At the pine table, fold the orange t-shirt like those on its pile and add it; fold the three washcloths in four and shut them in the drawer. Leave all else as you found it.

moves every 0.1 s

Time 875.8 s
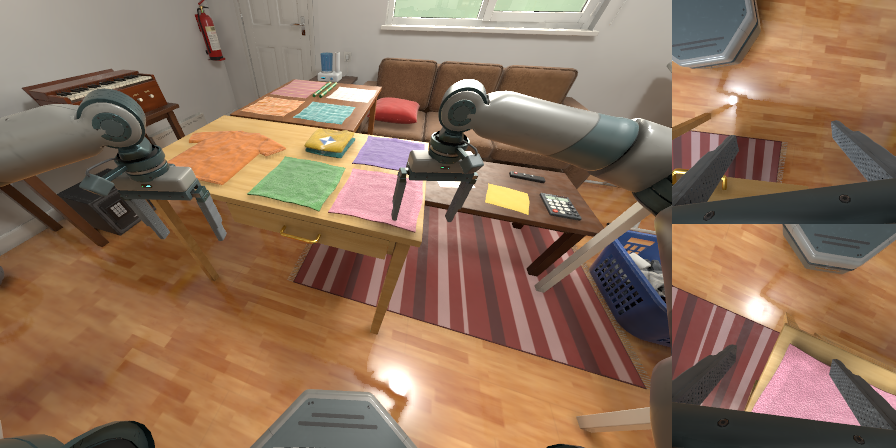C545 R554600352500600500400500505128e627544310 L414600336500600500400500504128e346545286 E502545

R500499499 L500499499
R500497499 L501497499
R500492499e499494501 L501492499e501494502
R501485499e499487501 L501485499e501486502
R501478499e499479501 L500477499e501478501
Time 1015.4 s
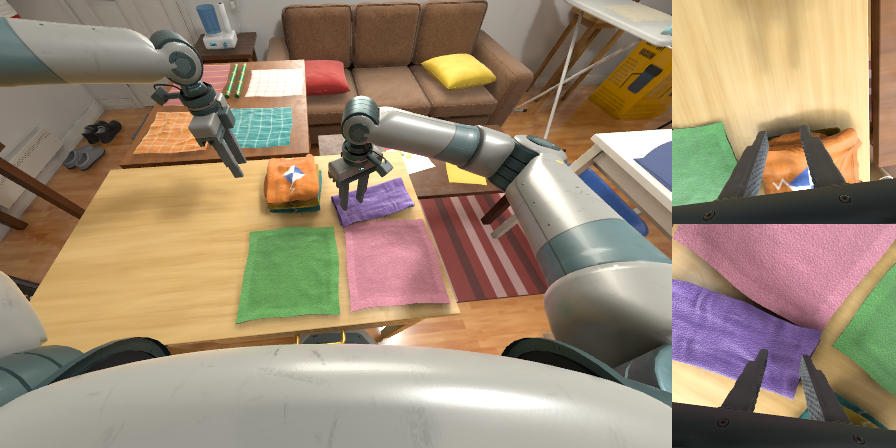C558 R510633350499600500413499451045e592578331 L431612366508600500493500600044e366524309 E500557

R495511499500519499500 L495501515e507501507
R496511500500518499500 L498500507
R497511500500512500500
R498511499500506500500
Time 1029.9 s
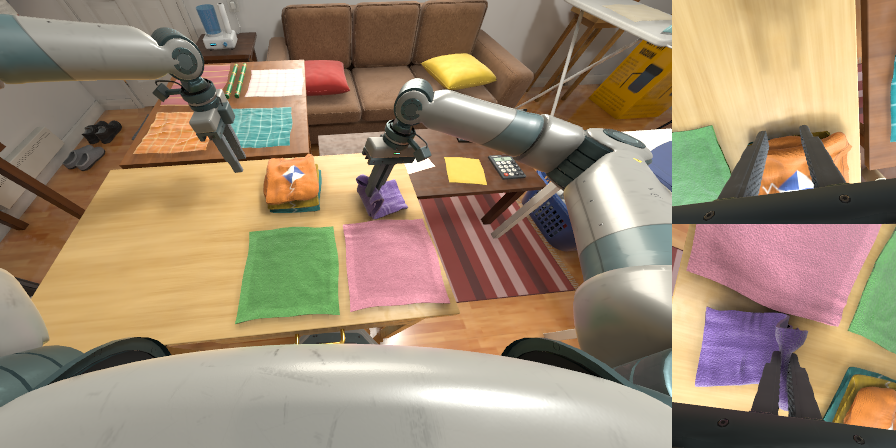C558 R524628356479598493407478472010e614569323 L430612370507600501493500600044e367524310 E500557

R500499499
hold
R504498500499500503500
R510497502498499507500
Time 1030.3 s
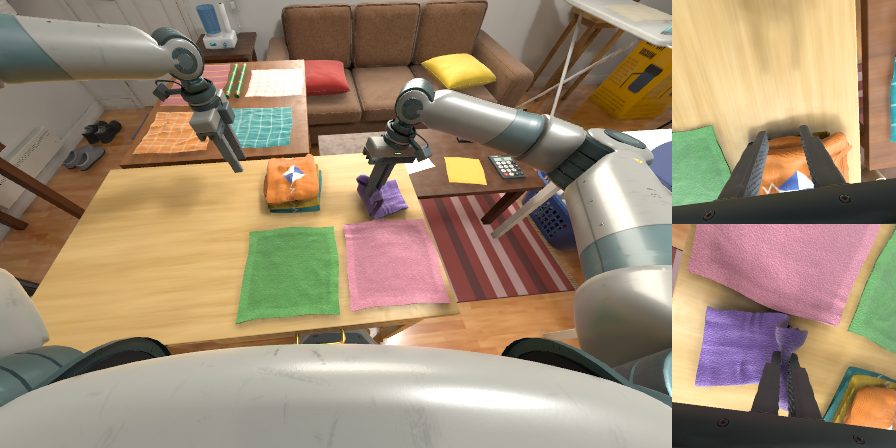C558 R525628356478597492407477472010e614569322 L430612370507600501493500600044e367524310 E500557

R516497504497500511500
R519497505496500513500
R519498505496500514500
R519499505495500514500
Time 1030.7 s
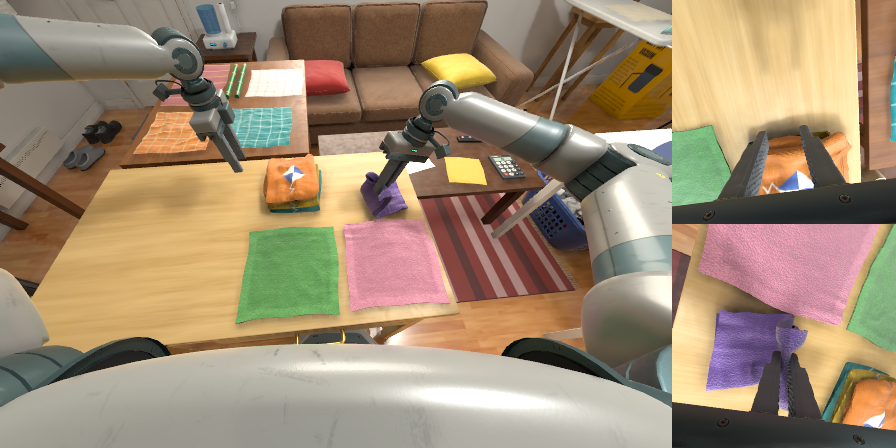C558 R531627358464593488412462473010e622571316 L430612370507600501493500600044e367524310 E500557

R517501505496500514500
R516503504496500514500
R515504504496500514500
R514505503496499513500
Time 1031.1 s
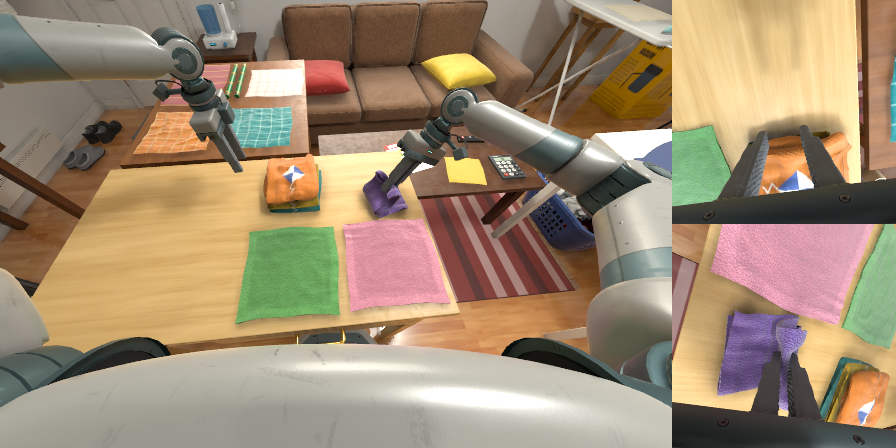C558 R537628360450585483419447475010e628576310 L430612370507600501493500600044e367524310 E500557

R512506503496500513500e507511489
R510507503496500513500
R509508502496500513500
R508508502496500514500
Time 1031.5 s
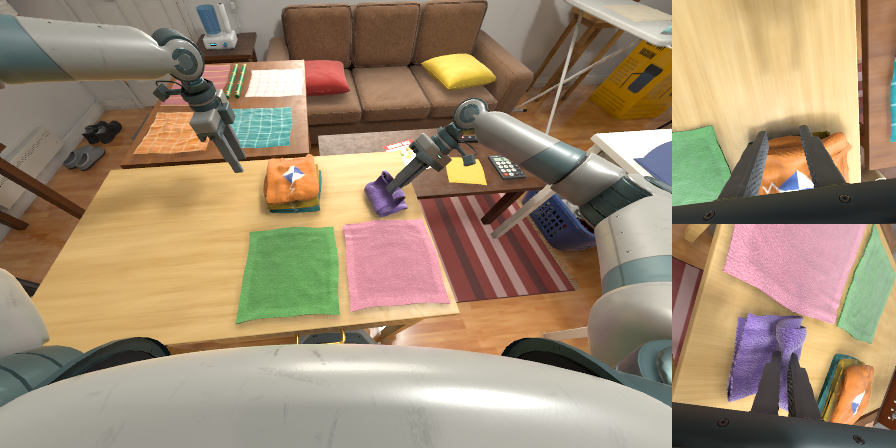C558 R541631361438576479428435477010e631580306 L430612370507600501493500600044e367524310 E500557

R507508501496500514500
R506507501496500514500
R504507500496500513500
R503507500496499513500
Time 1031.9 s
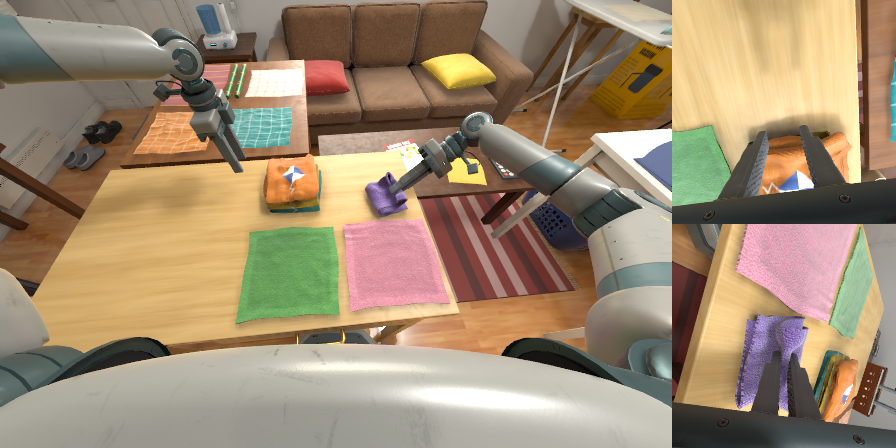C558 R542634362428565476438424480010e631586303 L430612370507600501493500600044e367524310 E500557

R502506500496499511500
hold
R500500499
hold
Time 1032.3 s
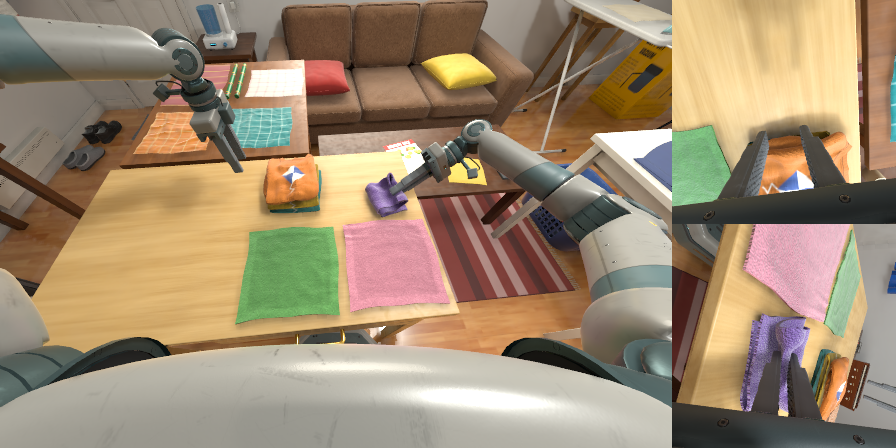C558 R543636362422557474445418482010e629589302 L430612370507600501493500600044e367524310 E500557

hold
hold
R498497499500500500510
R497496498500500500521
R496494498
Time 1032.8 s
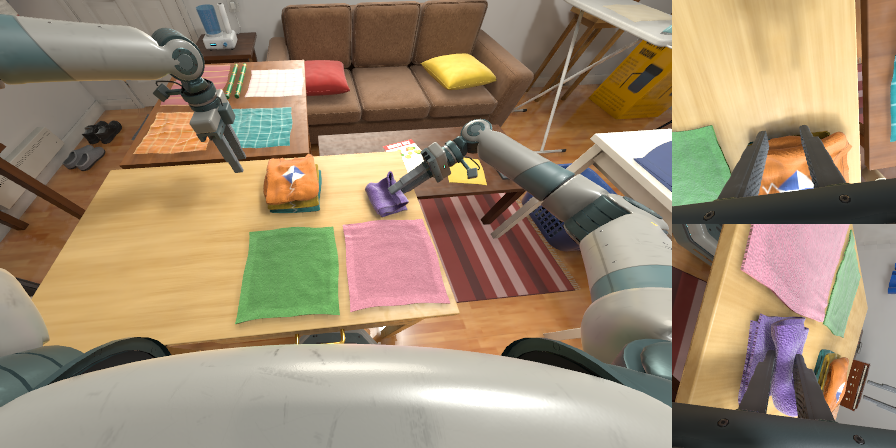C558 R543635362423558474445418482031e629589302 L430612370507600501493500600044e367524310 E500557

R498494498
R503496501502500495500
R509499503504500490500
R514501504505500486500
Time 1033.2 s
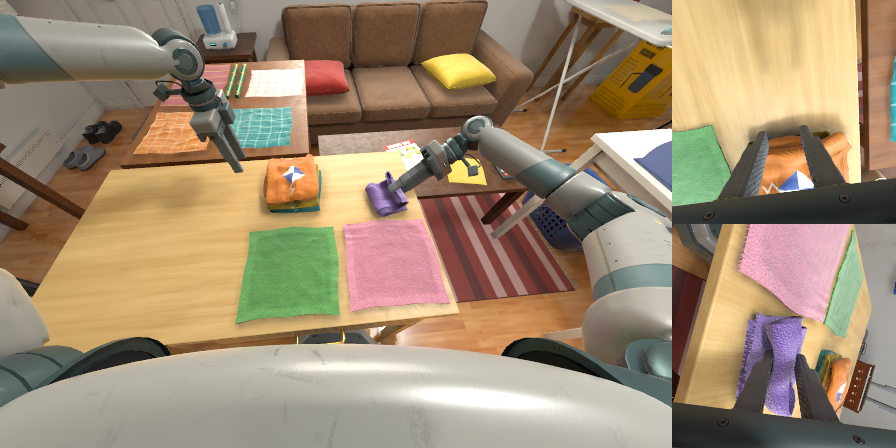C558 R543634362424560474443420481031e630587303 L430612370507600501493500600044e367524310 E500557

R516502504505500484500
R516502505505500484500
R516503504506500484500
R516502505506500484500
